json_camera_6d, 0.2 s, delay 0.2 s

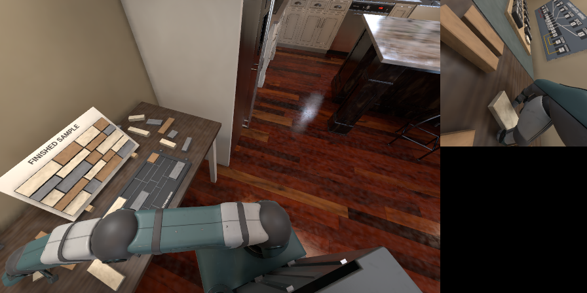R -660 429 599, -25 27 93, -82 46 -35, 34, tips 15 12 124, 15 79 125, 6 44 74. Base. Camera 1573, 0 -60 -80
{"arm": {"position": [-0.660, 0.429, 0.599], "rotation": [0.524, 0.845, -0.109, -0.815, 0.460, -0.353], "gripper": 0.034, "thumb": [0.015, 0.012, 0.124], "index": [0.015, 0.079, 0.125], "middle": [0.006, 0.044, 0.074]}, "base": [0.000, 0.000, 0.000]}

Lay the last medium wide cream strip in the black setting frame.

{"arm": {"position": [-0.661, 0.429, 0.599], "rotation": [0.523, 0.845, -0.111, -0.816, 0.458, -0.352], "gripper": 0.026, "thumb": [0.015, 0.018, 0.124], "index": [0.015, 0.075, 0.125], "middle": [0.006, 0.044, 0.075]}, "base": [0.000, 0.000, 0.000]}
